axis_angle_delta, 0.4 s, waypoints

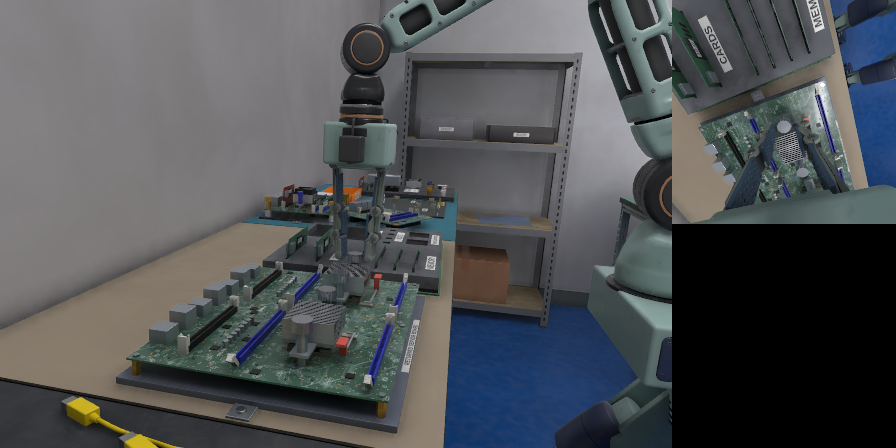R 481 73 64, 0 1 -100, -99 11 0, 32. Base. Camera 354 792 252, 21 -96 -21, -97 -22 3

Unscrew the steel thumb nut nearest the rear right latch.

position: 0.0 0.0 0.0; rotation: -0.01 0.01 -1.00 54.0
